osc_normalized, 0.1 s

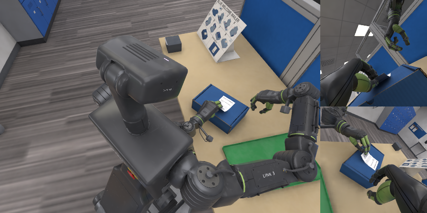R 568 -186 934, 0 -1 -100, 0 100 -1, 20, tips 15 29 124, 24 64 125, 6 64 125, -10 40 66, -21 39 60. L 482 -29 889, 85 -2 -53, -53 1 -85, 0, tips 15 -42 124, 24 -53 125, 7 -52 126, -10 -43 56, -22 -42 51. Base. Camera -77 -240 1664, 36 46 -81, 72 -69 -7

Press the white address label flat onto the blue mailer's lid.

[0.003, 0.059, -0.017, 0.000, 0.000, 0.000, 0.58, 0.000, 0.000, 0.000, 0.000, 0.000, 0.000, 0.000, 0.000, 0.000, 0.000, 0.000, 0.000, 0.000, 0.000, 0.000, 0.000, 0.000, 0.000, 0.000, 0.000, 0.000, 1.00, 0.000, 0.000, 0.000, 0.000, 0.000, 0.000, 0.000, 0.000, 0.000, 0.000, 0.000, 0.000, 0.000, 0.000, 0.000, 0.000, 0.000, 0.000]
